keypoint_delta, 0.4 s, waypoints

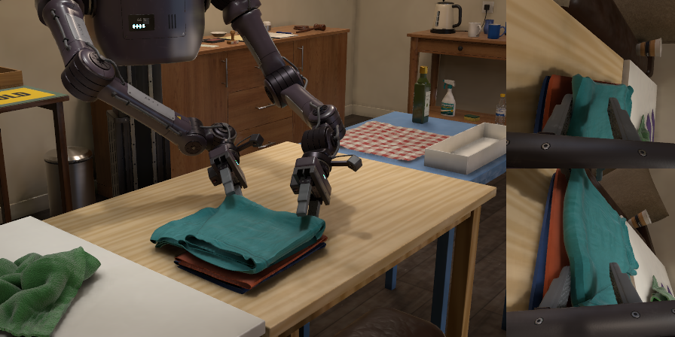R -43 515 1397, 18 41 -90, -36 -82 -45, 47. L 106 514 1276, -19 54 -82, -37 -82 -45, 44. Base. Camera 582, 0 30 95, 100 1 0

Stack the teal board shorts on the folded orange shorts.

R506501506502502502498494498 L505500506500495498504505502 B500500500
